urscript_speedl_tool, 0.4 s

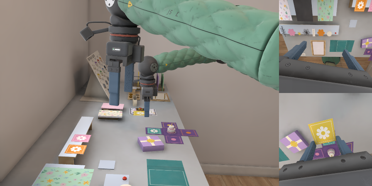R 54 394 1121, 3 100 0, 0 0 100, 62. L -32 165 595, 0 100 0, 21 0 98, 110. Base. Camera 490, 1 27 96, 100 -6 0

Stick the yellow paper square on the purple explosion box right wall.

speedl(in_tool([-0.179, 0.121, 0.051, 0.00, -0.05, 0.00]), a=5) # right
rq_move(119) # right
speedl(in_tool([0.000, 0.000, 0.000, 0.00, 0.00, 0.00]), a=5) # left
rq_move(0) # left
set_base([0.000, 0.000, 0.000])
